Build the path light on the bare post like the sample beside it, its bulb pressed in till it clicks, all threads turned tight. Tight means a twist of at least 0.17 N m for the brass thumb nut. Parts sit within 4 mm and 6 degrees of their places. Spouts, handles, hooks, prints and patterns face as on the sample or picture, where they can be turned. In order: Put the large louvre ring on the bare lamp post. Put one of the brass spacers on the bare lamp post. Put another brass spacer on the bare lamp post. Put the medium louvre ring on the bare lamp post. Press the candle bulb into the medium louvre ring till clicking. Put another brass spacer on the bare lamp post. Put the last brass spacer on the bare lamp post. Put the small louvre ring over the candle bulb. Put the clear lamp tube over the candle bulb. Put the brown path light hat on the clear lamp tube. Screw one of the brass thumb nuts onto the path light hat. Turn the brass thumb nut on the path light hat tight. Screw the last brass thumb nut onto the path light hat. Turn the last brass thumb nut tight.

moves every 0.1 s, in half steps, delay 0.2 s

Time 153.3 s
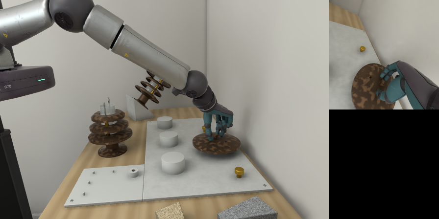C517 R538575424506600505574492567031t515520625i524567626m506566626r490540566l479539560e445476385

Rt500506500i500494500m500494500
Rt500506500i500494500m500494500
Rt500506500i500494500m500497500
Rt500506500i499493500m500500499
Rt500506500i499499500
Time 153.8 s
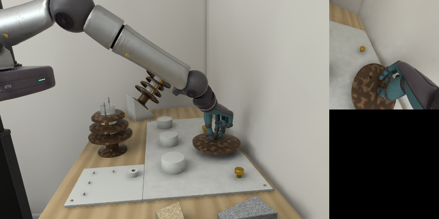C517 R538575424505600505574493567016t515527625i524559626m506559626r490540566l479539560e445476386

Rt500506500i499500499
Rt500507500
Rt500505498i499493498m500497499
Rt501510496i499489497m500494497r500501498l500501498
Rt501516494i498486496m500491496r500500497l501500497
Rt502518494l501500497
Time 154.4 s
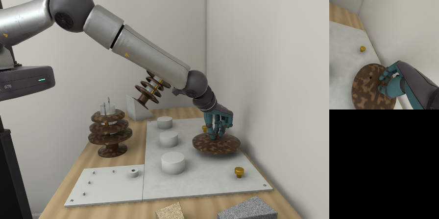C517 R538575424505600505574493567011t515533625i524558626m506559625r490540566l479539559e445476386

Ri497490496r500500497l501501497
Rr500500497l501500497
R498496500l500500498
R498484500r500500497l500500498
R498468500
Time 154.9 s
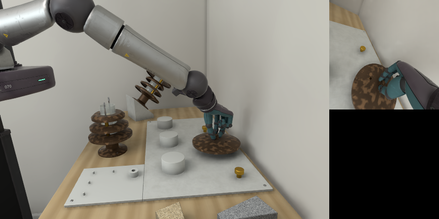C517 R538575424505600505574493567008t514533624i524555626m506558625r490540561l479540555e445476385

R498450498r500501497l500501498
R494442499
R480432500500504500500
R462426504500508500500t503518494i498491497r500501499l500501499
R434422507500514500500
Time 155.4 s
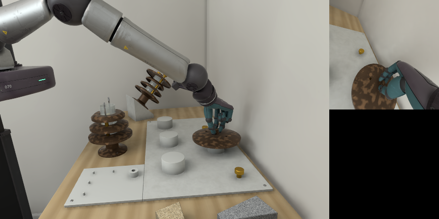C517 R537568424505600505574493567008t514533624i524555626m506558625r490541557l479540552e444468385

R411426510500520500500
R391430512500522500500r499501499l500501499
R385432512500524500500
R383430513500524500500
R383432515500524500500
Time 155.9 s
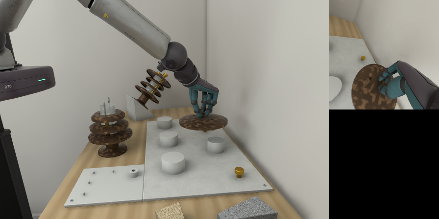C517 R522553426506600504581492558008t514533624i524555626m506558625r490542556l478542551e433443382

R383432513498524500500
R383434515498524502500
R381434515498526502500
R381436517500526502500
R379440515500526500500
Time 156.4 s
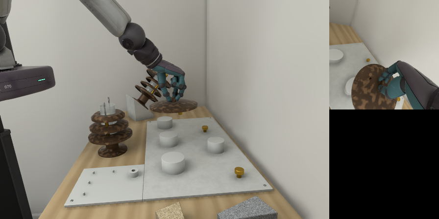C517 R497538429507600502591492542008t514533624i524555626m506558625r490542556l478542551e416420390

R379444513500524500500
R377450513500524500500
R375456515500524502500
R371468516500526502500
R371480516500524502500t504518494i497490496r500501500
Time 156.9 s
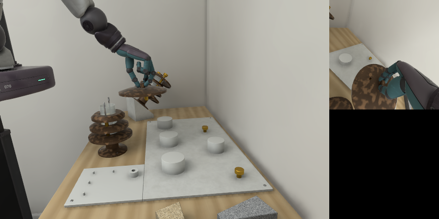C517 R471526433508600501597492523008t514533624i524555626m506558625r490542556l478542551e393403404

R381492515500522500500
R397502511498518500500
R426514506498514502500
R456522503
R482518500
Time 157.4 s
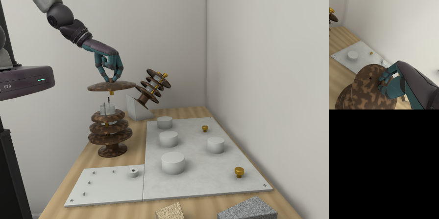C517 R446524436508600499599492507008t515533624i524555626m506558625r490543556l478542551e374398414

R494510499
R498502498500500500500
hold
hold
hold
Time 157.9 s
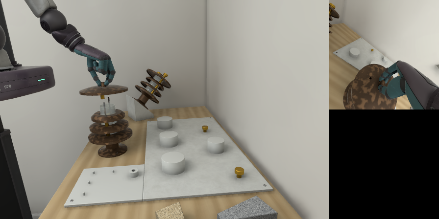C517 R443527436507600499600493504008t515533624i524555626m506558625r490543556l478542551e376398414

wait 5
R498498496
hold
hold
hold
R500502498504500498500
R500506496506500497500
R500508496508502497500
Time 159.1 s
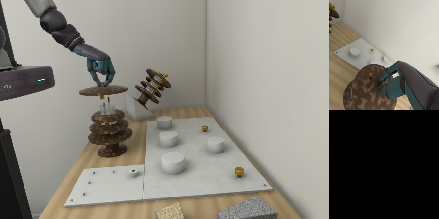C517 R443527436507600499600493505008t515533624i524555626m506558625r490543556l478542551e377398414

R500508496508502497500e522506482
R500508498
R498510498
R498512498
R498514498
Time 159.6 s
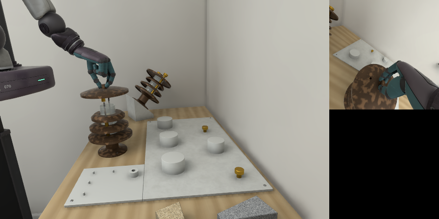C517 R443529436509600503600491503008t515533624i524555626m506558625r490543556l478542551e382400411

hold
hold
hold
hold
R498510498
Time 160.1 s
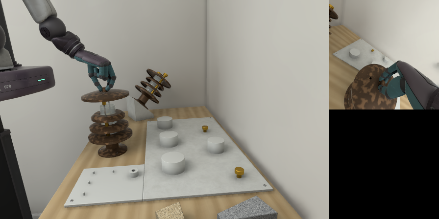C517 R443531436509600503600491503008t515533624i524555626m506558625r490543556l478542551e386401410

R498524498
R498542498
R498550498
R498546500
R498534498
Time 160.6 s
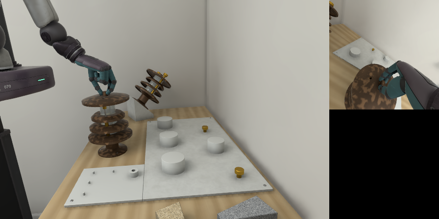C517 R443537436509600503600491503008t515533624i524556626m506558625r490543556l478542551e397405407

R498518498
hold
hold
hold
hold
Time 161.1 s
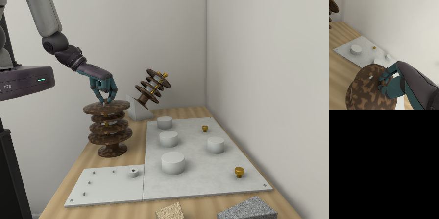C517 R443542436509600503600491503008t515533624i524556626m506558625r490543556l478542551e405409405

R498498498t502509498i499495499m500497499
R498496498t501500500i500499500m500499500
Rt500498500i500502500m500502500
Rt500496500i500504500m500504500
Rt500496499i500504499m500505499
Rt500497500i499503500m500503500
Rt500501500i499506499r500499502l500499502
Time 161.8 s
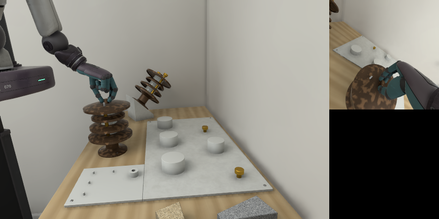C517 R443541436509600503600491503015t515530625i524559626m506561625r490543556l478542551e404408405

R496496498t500497500i500509499m500505500r500499504l500499503
R496482498t500488500i500516499m500514500r500497505l500498503
R500468500t500488500r500499506l501498505
R523458508500498496500r500500504l501499503
R550460517501496492500r500500504l500500503
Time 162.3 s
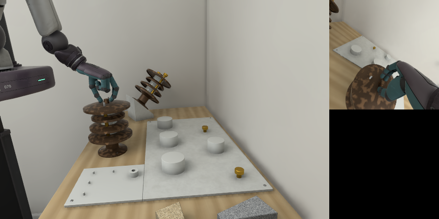C517 R443540436509600503600491503035t515522624i524573625m506572625r490540560l478540554e400406406

R584472529500494486500r500500502l500500502
R606486535502494482500r500500502
R619496540502492480500r500500501l501500501
R623502541502492480500l501500501
R621508539500492482500e584552491
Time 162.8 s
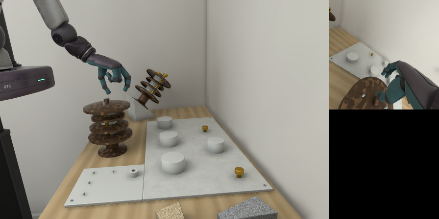C517 R458534441517599504598483507046t515516624i523578625m506577625r490541565l478540558e403407407

R621518539500492486500e586558493
R619530538501490492500
R619538538500490496500
R615548538500490500500
R611556536498492504500
